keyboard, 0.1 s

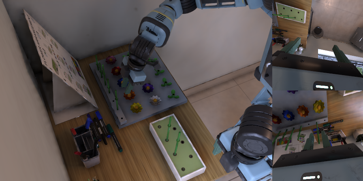R -46 999 724, -31 94 -14, 40 -1 -91, 26. L 220 711 270, 0 100 0, 42 0 -91, 110. Base. Camera 1178, -1 81 58, 100 1 0

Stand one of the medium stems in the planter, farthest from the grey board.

R> a3 f1 s1
